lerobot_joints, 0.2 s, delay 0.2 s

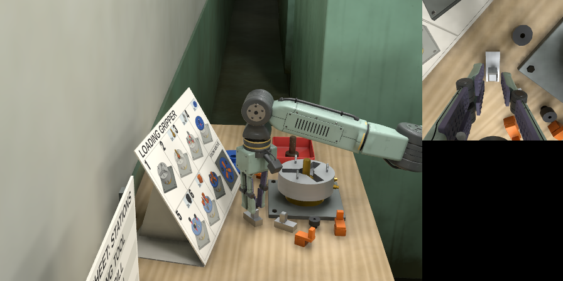R joints -76 102 81 63 -97 -103 47, 681 433 920, 0 0 -100, -59 -81 0, 23. Torso joints 585. Base. Camera 289 1679 1656, 34 -85 -40, -93 -38 0
{"j1.pos": -76.1, "j2.pos": 101.6, "j3.pos": 81.4, "j4.pos": 63.4, "j5.pos": -96.9, "j6.pos": -102.9, "j7.pos": 46.8, "grip.pos": 20, "t1.pos": 585.3, "forward.pos": 0.0, "left.pos": 0.0, "turn_left.pos": 0.0}

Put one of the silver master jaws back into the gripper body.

{"j1.pos": -76.7, "j2.pos": 99.7, "j3.pos": 81.8, "j4.pos": 65.2, "j5.pos": -95.6, "j6.pos": -101.5, "j7.pos": 46.1, "grip.pos": 20, "t1.pos": 585.3, "forward.pos": 0.1, "left.pos": 0.0, "turn_left.pos": 0.0}
